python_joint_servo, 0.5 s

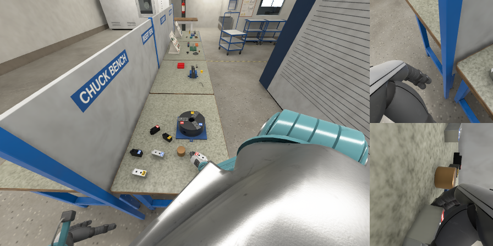R joints -8 46 -56 96 -43 -68 60, 264 -387 24, 13 -71 -70, 98 20 -1, 82, tips 16 0 124, 21 97 126, 4 97 125. L joints -2 24 -33 140 8 -103 96, 287 118 229, -3 -55 -84, -68 -60 42, 96, tips 15 12 123, 21 -106 124, 4 -106 125. Torso joints 565. Base. Head -45 47. Camera 71 -56 743, 49 -48 -73, -70 -71 0
right.servo_j([-0.134, 0.803, -0.977, 1.669, -0.745, -1.180, 1.044])
right.gripper.move(0.082)
right.move_thumb(0.016, 0.000, 0.124)
right.move_index(0.021, 0.097, 0.126)
right.move_middle(0.004, 0.097, 0.125)
left.servo_j([-0.027, 0.425, -0.576, 2.441, 0.148, -1.797, 1.680])
left.gripper.move(0.096)
left.move_thumb(0.015, 0.012, 0.123)
left.move_index(0.021, -0.106, 0.124)
left.move_middle(0.004, -0.106, 0.125)
torso.move(0.565)
base.move(0.000, 0.000, 0.000)
head.move(-0.782, 0.814)

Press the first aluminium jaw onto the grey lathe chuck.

right.servo_j([-0.137, 0.807, -0.975, 1.680, -0.741, -1.185, 1.039])
right.gripper.move(0.085)
right.move_thumb(0.016, -0.002, 0.124)
right.move_index(0.021, 0.098, 0.126)
right.move_middle(0.004, 0.099, 0.125)
left.servo_j([-0.028, 0.425, -0.575, 2.442, 0.148, -1.796, 1.681])
head.move(-0.780, 0.815)
